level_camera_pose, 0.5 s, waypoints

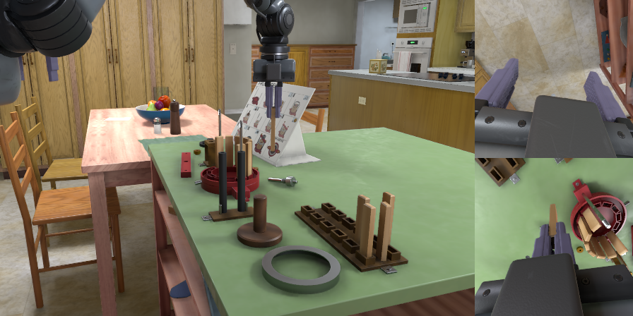R 85 156 971, 0 100 -1, -99 0 11, 8. L -545 82 1132, 0 100 0, 98 0 -20, 94. Base. Camera 380, 0 27 96, 100 0 0
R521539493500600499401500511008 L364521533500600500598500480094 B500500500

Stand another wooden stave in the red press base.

R488532524500600499409500541000
